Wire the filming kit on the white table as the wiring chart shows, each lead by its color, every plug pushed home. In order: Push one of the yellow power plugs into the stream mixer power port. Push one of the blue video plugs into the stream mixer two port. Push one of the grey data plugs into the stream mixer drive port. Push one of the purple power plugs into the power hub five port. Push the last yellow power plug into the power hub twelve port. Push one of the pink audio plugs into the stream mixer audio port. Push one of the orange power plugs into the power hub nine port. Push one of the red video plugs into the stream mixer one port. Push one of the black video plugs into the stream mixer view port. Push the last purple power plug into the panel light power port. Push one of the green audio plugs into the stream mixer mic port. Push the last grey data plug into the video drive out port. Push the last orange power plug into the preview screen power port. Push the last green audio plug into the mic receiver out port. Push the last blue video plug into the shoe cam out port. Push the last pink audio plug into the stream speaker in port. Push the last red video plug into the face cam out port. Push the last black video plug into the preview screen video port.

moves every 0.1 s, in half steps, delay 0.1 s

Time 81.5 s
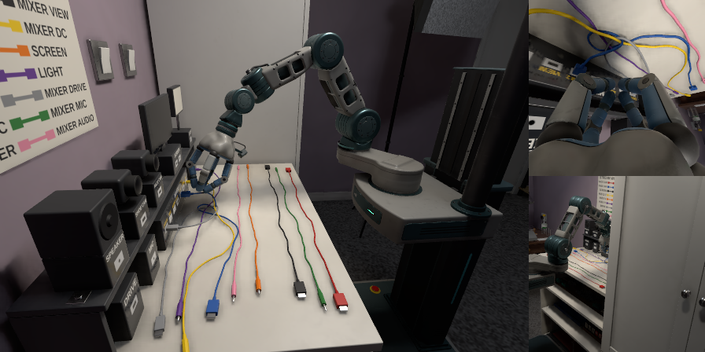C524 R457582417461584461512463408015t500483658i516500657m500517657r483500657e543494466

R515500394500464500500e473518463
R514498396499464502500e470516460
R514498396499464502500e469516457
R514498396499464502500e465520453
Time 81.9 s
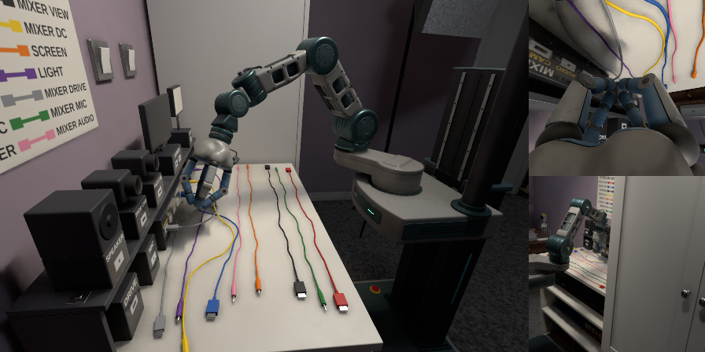C524 R460582394472583452536463414014t500483658i516500657m500517657r483500657e537498457

R514498396499464502500e466524451
R515500394499464502500
R515500394499466502500
R515498394499466502500
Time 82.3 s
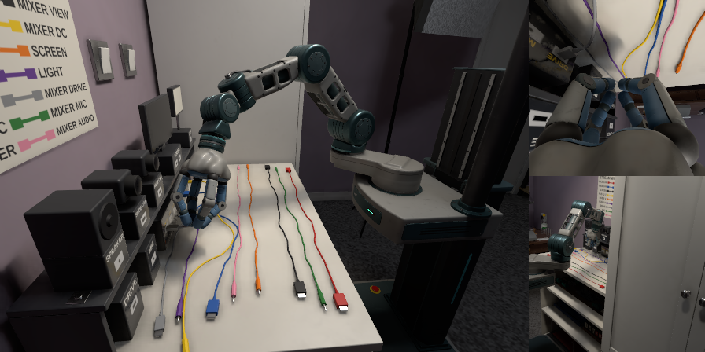C524 R464582372485583447558464427014t500483658i516500657m500517657r484500657e529503446

R515498394499464502500
R515498394499464502500
R513500393499464502500
R515498394498464504500
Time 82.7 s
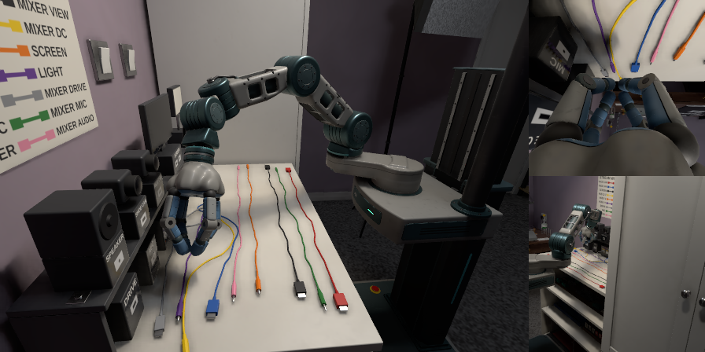C524 R467581349498583444575464445014t500483658i516500657m500517657r484500657e520509432

R513498393497466501500
R514510400497470501500
R512534413499474502500
R510536441499484502500
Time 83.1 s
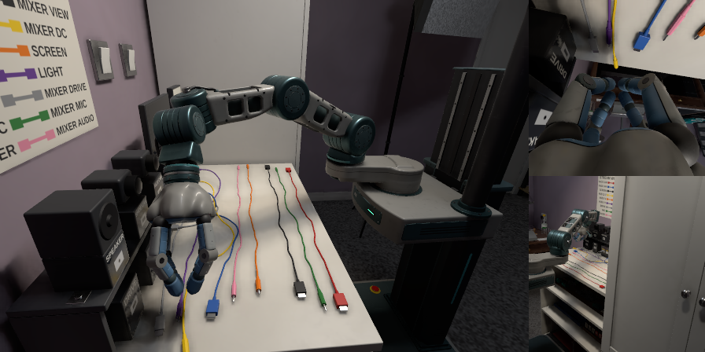C524 R471583328511583445587465465014t500483658i516500657m500517657r484500657e512520412

R504518473
R500502496
R499498502500500500500
hold
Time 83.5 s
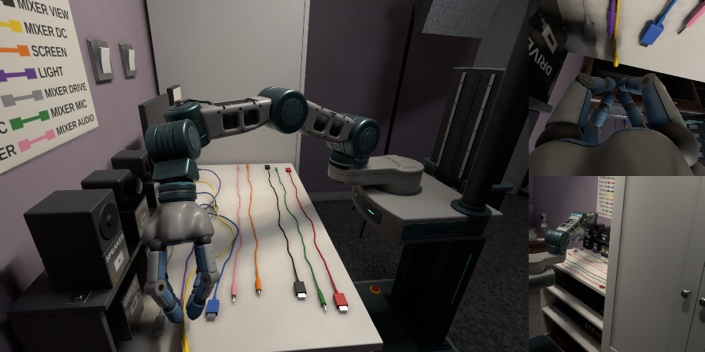C524 R472586322513583445589466469014t500483658i516500657m500517657r484500657e510526404

hold
R495538496500498500500
R493572492500496500500
R494566490
